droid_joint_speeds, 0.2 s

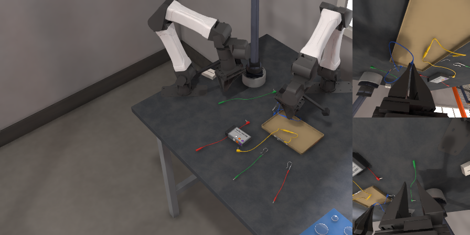R joints 67 -21 127 64 84 -50, 148 -131 92, -3 18 -98, -89 -46 -5, 26. L joints 34 3 116 59 66 -87, 280 120 55, -20 -35 -91, 86 -52 1, 6. Camera 1558 -123 1343, -70 -11 -70, -6 99 -9

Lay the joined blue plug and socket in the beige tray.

[0.36, 0.50, 0.25, -0.13, 0.42, 0.32, 0.66, 0.00, 0.00, 0.00, -0.02, 0.00, 0.00, 1.00]
